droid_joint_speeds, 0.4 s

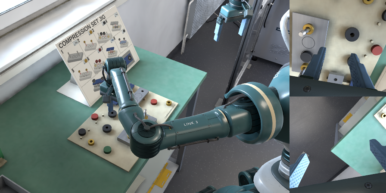R joints 125 9 -95 79 -56 97 -109, 416 17 326, 0 0 -100, 0 100 0, 110. L joints 62 85 -57 96 88 -96 -46, 388 505 116, -1 0 -100, 83 56 -1, 43. Torso joints 393. Base. Camera -366 798 933, 65 -35 -67, -43 -90 5

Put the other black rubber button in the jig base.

[0.00, 0.00, 0.00, 0.00, 0.00, 0.00, 0.00, 0.00, 0.08, -0.28, 0.04, -0.97, -0.23, -0.04, -0.74, 0.61, -0.002, 0.000, 0.000, 0.000]
